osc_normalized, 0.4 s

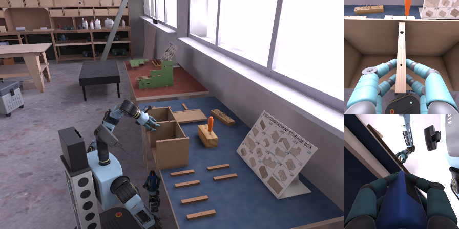R 329 -79 639, 1 0 100, -96 -29 1, 15, tips 19 -15 128, 19 16 129, -19 18 130, -19 -17 130. L 368 -80 1010, 69 -26 -68, -36 -93 0, 7, tips 19 11 129, 19 -12 130, -19 -13 130, -19 11 130. Base. Camera -329 -1239 1735, 52 74 -43, 81 -58 -1

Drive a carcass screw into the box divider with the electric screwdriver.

[0.000, 0.000, 0.000, 0.000, 0.000, 0.000, 1.00, 0.000, 0.000, 0.000, 0.000, 0.000, 0.000, 0.000, 0.000, 0.000, 0.000, 0.000, 0.000, 0.030, 0.001, -0.002, -0.004, 0.003, -0.005, 1.00, 0.000, 0.000, 0.000, 0.000, 0.000, 0.000, 0.000, 0.000, 0.000, 0.000, 0.000, 0.000, 0.000, 0.000, 0.000]
